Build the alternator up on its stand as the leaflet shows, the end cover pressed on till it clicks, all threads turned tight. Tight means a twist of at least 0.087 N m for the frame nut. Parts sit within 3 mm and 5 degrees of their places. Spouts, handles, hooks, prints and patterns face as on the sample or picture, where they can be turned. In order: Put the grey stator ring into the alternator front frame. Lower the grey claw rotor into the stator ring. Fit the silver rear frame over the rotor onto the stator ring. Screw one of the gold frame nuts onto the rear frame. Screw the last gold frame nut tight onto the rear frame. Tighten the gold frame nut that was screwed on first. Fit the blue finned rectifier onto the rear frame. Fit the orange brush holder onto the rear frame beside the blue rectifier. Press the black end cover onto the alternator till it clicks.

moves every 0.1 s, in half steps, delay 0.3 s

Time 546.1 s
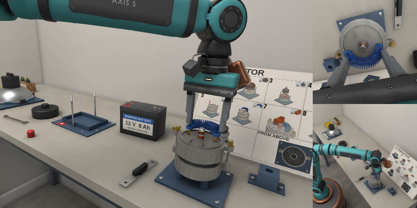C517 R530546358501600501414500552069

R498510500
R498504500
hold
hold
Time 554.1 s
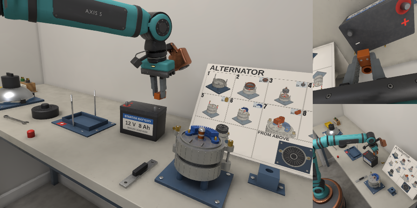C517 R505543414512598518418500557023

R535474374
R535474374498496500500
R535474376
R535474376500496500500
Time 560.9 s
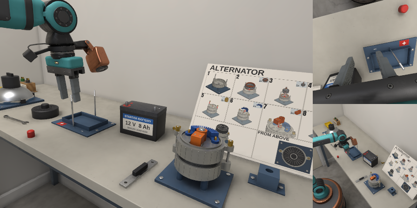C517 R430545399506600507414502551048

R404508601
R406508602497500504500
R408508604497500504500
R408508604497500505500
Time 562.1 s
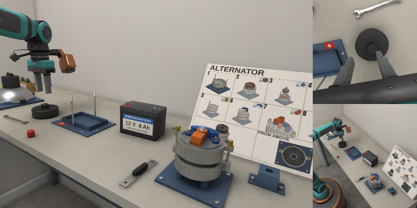C517 R383556448501600500413501549048

hold
hold
hold
hold
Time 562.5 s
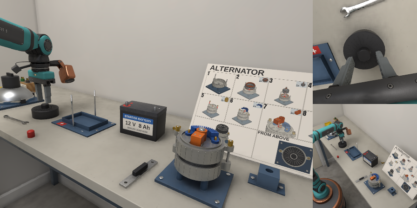C517 R382565450500600500413500549048

hold
R501498496
R503498495
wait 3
R500510498
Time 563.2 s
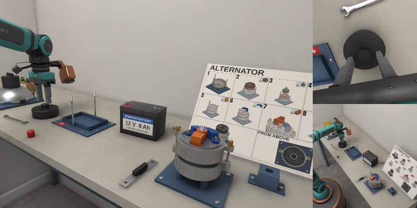C517 R382565450500600500413500549048

R501522496
R501530496
R498526498
R498516498
hold
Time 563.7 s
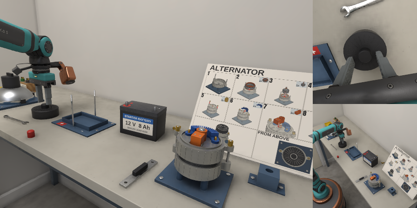C517 R382568450500600500413500549048

R500500498
hold
R500498498502500500460
R500498498502500500460
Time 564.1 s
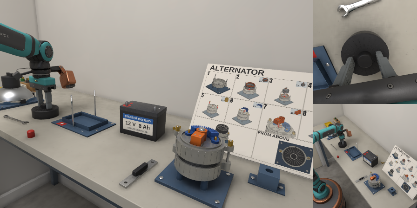C517 R382571450500600500413500549048

R500498498500500500460
R500496498500500500490
R500496498500500500490
R498496498500500500490
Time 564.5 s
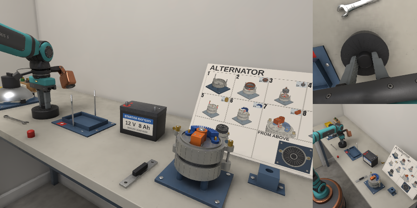C517 R382571450500600500413500549030

hold
R498498498
hold
hold
hold
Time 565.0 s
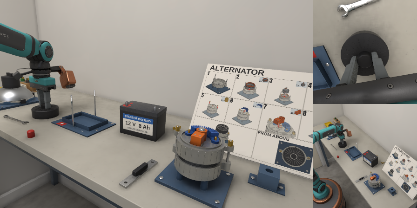C517 R382571450500600500413500549030

hold
R500476498
R504456493
R519440467
R536440434500502500500
R552448404
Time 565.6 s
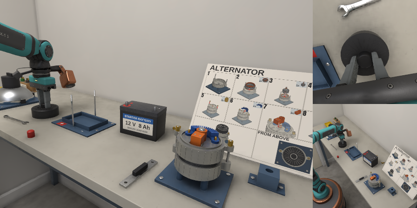C517 R382568450500600500413500549030

R561460388
R567468381500502500500
R567470379
R567470379498504498500
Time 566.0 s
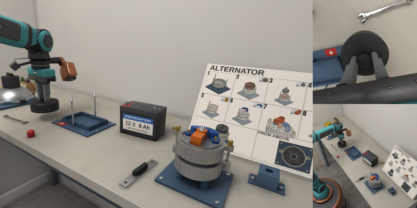C517 R390559436500600500414500550030

R567470379498504498500
R571470382
R574472384
R580472387498502498500
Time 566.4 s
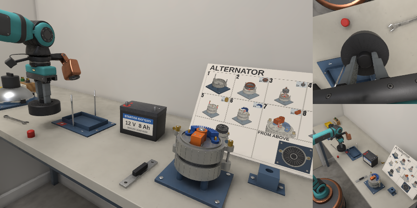C517 R402554415500600500415499552030

R585470392498504498500
R590470398
R597470403
R604470411498502500500
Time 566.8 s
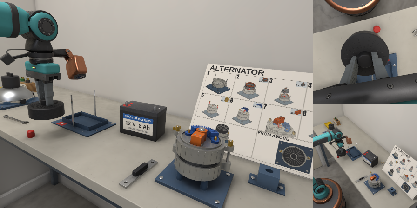C517 R416549396500600501415499553030

R610470418
R617472425498504498500
R622472432
R626474440498504498500
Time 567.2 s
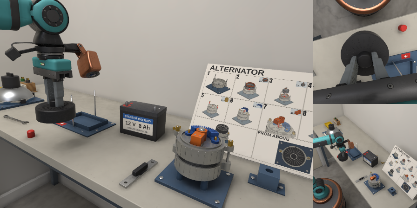C517 R433544380499600501416499555030

R629474448
R633476455498502500500
R634476462498502500500
R635476466
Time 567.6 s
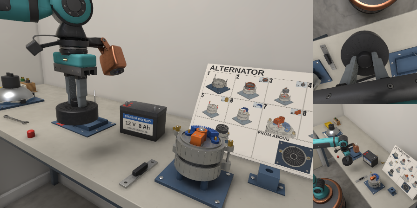C517 R454539370500600501417499556030

R635476468498502498500
R635476470498502498500
R635476470
R634476472498502500500
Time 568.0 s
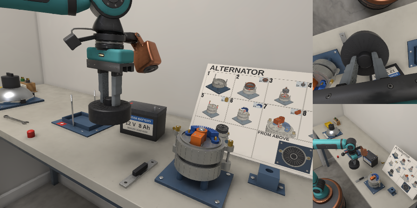C517 R478535364500600500418499557030

R635476470
R634476472500504500500
R630480471
R620498473
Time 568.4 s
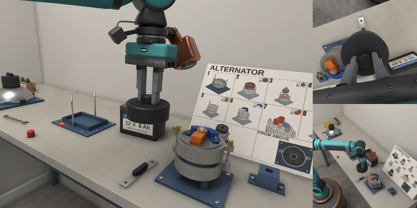C517 R502531359500600500419500558030

R602520478
R566538485
R532542492498502498500
R507530497
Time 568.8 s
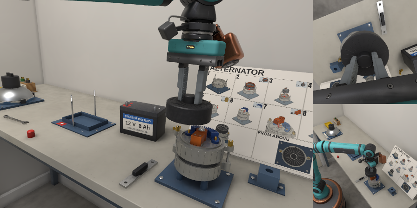C517 R524531354499600500420499559030

hold
hold
hold
hold
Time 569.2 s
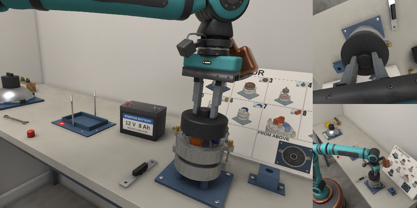C517 R528537354500600500420500560030

hold
hold
R494496501
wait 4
R496510501
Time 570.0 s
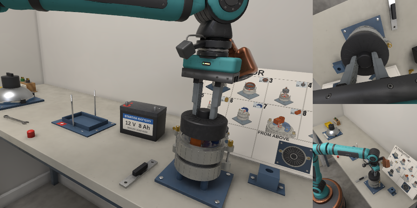C517 R528537354500600500420500560030

R496522501
R498528502
R498526500502500498500
R498522500
R496522499
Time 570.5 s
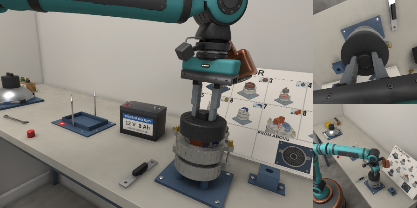C517 R528540354500600500420500560030

R496522499
R498530500
hold
hold
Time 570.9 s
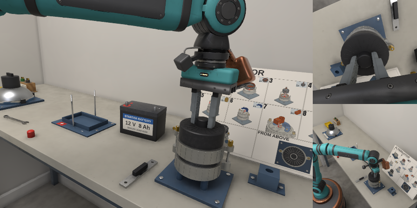C517 R528543354501600501420500560030

hold
R496512499
R496498499
R496494499
hold
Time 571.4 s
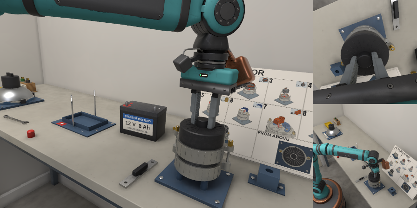C517 R528543354502600501420501560030

hold
hold
R496494499500500502518
hold
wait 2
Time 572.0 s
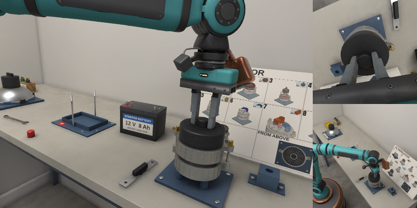C517 R528543354501600500420501560030

R498490502
R498474502
R494452499
R490430498
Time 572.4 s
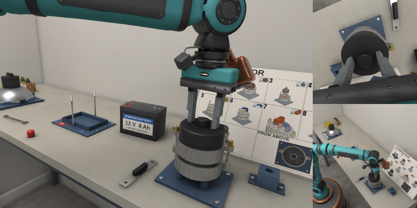C517 R528542354500600500420500560048

R475418495500500500532
R453416493
R431422488
R424432485
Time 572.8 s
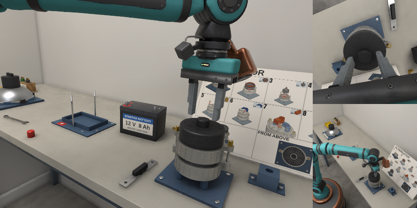C517 R527534354500600500420500560049

R429446486
R445462489
R465476493
R482488496
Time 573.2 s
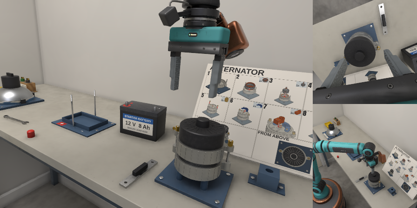C517 R516521352500600500420500560080

R492494498
hold
hold
hold
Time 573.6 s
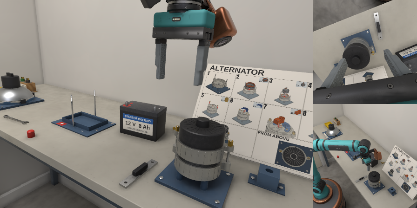C517 R511518350500600500420500560080

hold
hold
hold
hold
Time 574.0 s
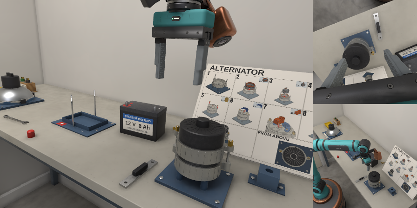C517 R511517350500600500420500560080

hold
hold
hold
hold
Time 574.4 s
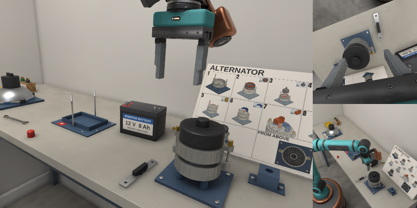C517 R511517350500600500420500560080

done
